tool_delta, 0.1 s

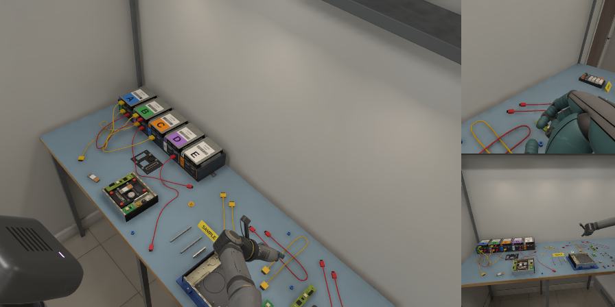R 233 1021 578, 27 78 57, 90 1 -44, 9, tips 15 24 90, 15 55 92, 5 36 62. Base. Camera 1203, 7 72 70, 99 -10 0

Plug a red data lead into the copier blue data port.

R500499500500500500501t500499500i500500500m500500500 B500485500
